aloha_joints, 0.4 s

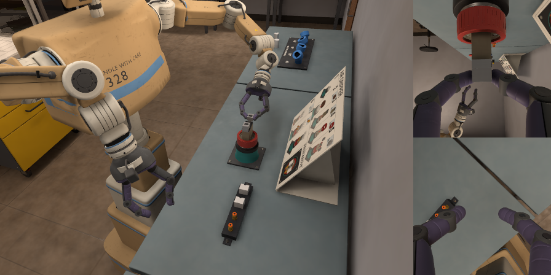R joints 131 45 -125 116 -66 -1 -73, 452 -329 255, 41 -5 -91, -59 -77 -23, 39, tips 0 -28 146, 0 28 147. L joints 75 56 -96 89 -24 36 -35, 443 180 163, 13 -88 -46, 99 15 -1, 14, tips 0 16 144, 0 -15 144. Torso joints 581. Base. Camera 788 -593 780, -44 63 -64, 85 52 -7
[1.305, 0.971, -1.679, 1.558, -0.421, 0.633, -0.619, 0.11, 0.000, 0.016, 0.144, 0.000, -0.015, 0.144, 2.284, 0.785, -2.189, 2.028, -1.153, -0.019, -1.274, 0.31, 0.000, -0.028, 0.146, 0.000, 0.028, 0.147, 0.581, 0.000, 0.000, 0.000]

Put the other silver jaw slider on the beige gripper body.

[1.305, 0.971, -1.677, 1.567, -0.421, 0.624, -0.614, 0.00, 0.000, -0.015, 0.126, 0.000, 0.029, 0.113, 2.284, 0.785, -2.189, 2.028, -1.153, -0.019, -1.274, 0.31, 0.000, -0.028, 0.146, 0.000, 0.028, 0.147, 0.581, 0.000, 0.000, 0.000]
